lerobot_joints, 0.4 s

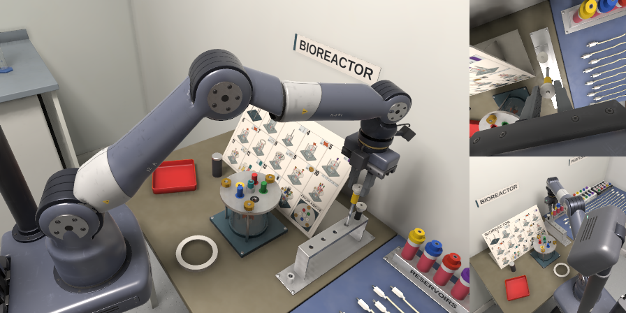R joints 13 56 40 0 84 -23, 662 -135 230, 0 1 -100, 17 -98 -1, 25. Torso joints 577. Base. Camera 132 -557 772, 35 72 -60, 91 -42 2
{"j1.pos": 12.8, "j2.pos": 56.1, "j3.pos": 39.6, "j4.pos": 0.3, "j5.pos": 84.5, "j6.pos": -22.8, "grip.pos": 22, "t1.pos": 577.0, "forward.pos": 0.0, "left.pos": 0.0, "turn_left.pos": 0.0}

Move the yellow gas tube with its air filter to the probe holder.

{"j1.pos": 12.7, "j2.pos": 59.0, "j3.pos": 44.5, "j4.pos": 0.3, "j5.pos": 76.8, "j6.pos": -22.8, "grip.pos": 17, "t1.pos": 577.0, "forward.pos": 0.0, "left.pos": 0.0, "turn_left.pos": 0.0}
